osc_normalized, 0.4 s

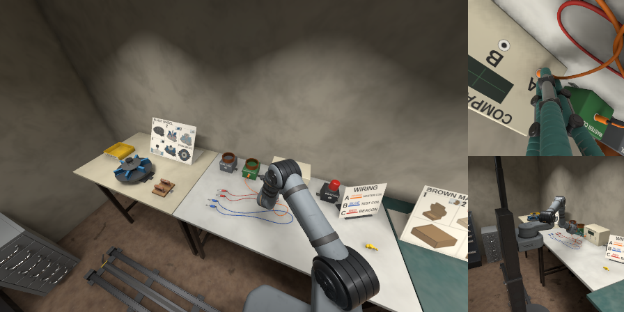R 712 209 59, 82 -3 -57, -56 8 -82, 8. Base. Camera 19 201 842, 71 29 -64, 37 -93 0

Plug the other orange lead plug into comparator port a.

[0.000, 0.000, 0.000, 0.000, 0.000, 0.000, 0.60, 0.000, 0.000, 0.000]
